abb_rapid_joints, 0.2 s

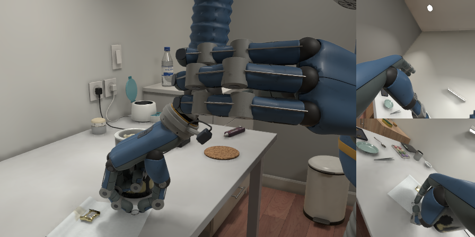R joints 114 -10 7 106 45 35 -17, 682 -213 24, 2 -6 -100, 94 -34 4, 0, tips 29 56 176, 33 91 179, 11 70 108, -18 66 96. L joints 92 35 44 137 -38 96 6, 590 47 353, 62 -77 -15, -75 -54 -38, 154, tips 26 17 196, 37 -167 199, 7 -168 200, -22 -169 194. Torso joints 299. Camera 801 468 429, -30 -92 -26, -95 31 0
T_ROB_R: MoveAbsJ [114.4,-9.6,7.1,105.5,44.6,35.0,-16.6], vmax, fine, tool0;
T_ROB_R: g_MoveTo 0.0;
T_ROB_R: Set_thumb [29.3,55.9,176.1];
T_ROB_R: Set_index [32.7,91.0,178.7];
T_ROB_R: Set_middle [10.9,70.4,107.7];
T_ROB_R: Set_ring [-18.2,66.5,95.6];
T_ROB_L: MoveAbsJ [92.5,35.3,44.5,136.8,-38.2,95.9,6.1], vmax, fine, tool0;
T_ROB_L: g_MoveTo 153.6;
T_ROB_L: Set_thumb [26.4,17.3,196.4];
T_ROB_L: Set_index [37.1,-167.0,198.5];
T_ROB_L: Set_middle [7.0,-167.6,199.6];
T_ROB_L: Set_ring [-22.1,-168.6,193.6];
Set_torso [298.6];

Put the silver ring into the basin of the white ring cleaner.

T_ROB_R: MoveAbsJ [114.4,-9.5,8.0,106.6,43.9,37.4,-14.8], vmax, fine, tool0;
T_ROB_R: g_MoveTo 0.2;
T_ROB_R: Set_thumb [29.7,58.0,175.1];
T_ROB_R: Set_index [32.8,88.8,176.9];
T_ROB_R: Set_middle [10.9,70.4,107.3];
T_ROB_R: Set_ring [-18.1,66.7,95.3];
